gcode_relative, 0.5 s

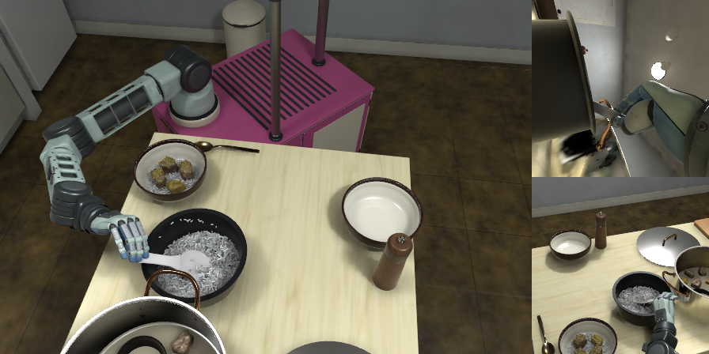R 735 613 126, 8 93 -35, -61 32 72, 0, tips 13 33 103, 17 46 105, 2 43 105, -10 42 102, -23 42 92. Camera 777 1105 913, -36 -50 -79, -80 60 -2

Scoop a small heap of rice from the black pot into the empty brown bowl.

G91 G1 X-19.9 Y8.4 Z-2.6 A0.1 B-0.5 C1.0 S0.0
M100 (middle) 0.3 -0.2 -1.1
